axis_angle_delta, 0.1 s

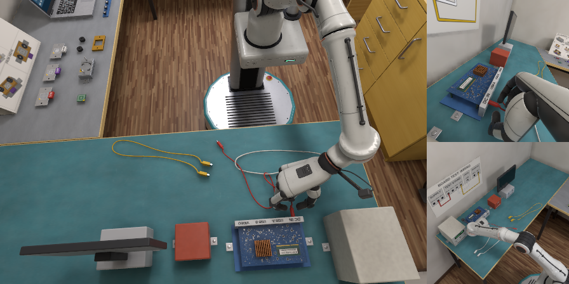R 828 -28 36, 34 0 -94, -1 -100 0, 12, tips 25 43 155, 25 91 157, 9 62 103, -14 57 93, -31 56 84. Base. Camera 960 -253 841, -44 -1 -90, 7 100 -4

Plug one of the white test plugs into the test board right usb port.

position: -0.2 -0.1 1.0; gripper: 1.1; thumb: 0.1 0.0 0.1; index: 0.0 0.0 0.0; middle: 0.0 0.0 0.2; ring: 0.0 0.0 0.0; little: 0.0 -0.1 0.1
base: 0.0 0.0 0.0
